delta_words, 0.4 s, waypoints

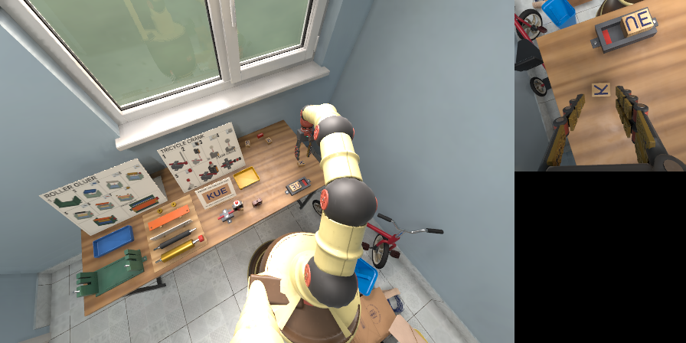R 289 903 614, 7 95 -31, -98 1 -20, 59. Base. Camera 989, 0 88 48, 100 0 0

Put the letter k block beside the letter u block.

R right 1 down 32 near 13 cw 1 B500500500
